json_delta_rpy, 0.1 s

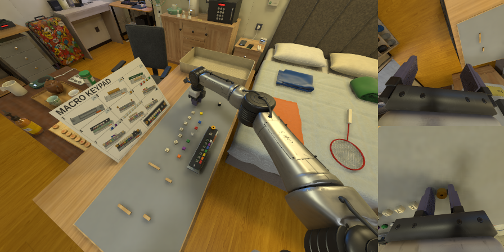R 699 -361 30, 0 0 -100, 37 -93 0, 31. L 351 407 337, 0 0 -100, 0 -100 0, 94. Base. Head -30 54. Camera 223 -36 571, 51 -29 -81, -50 -87 0

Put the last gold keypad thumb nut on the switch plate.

{"right": {"grip": 0.25}}
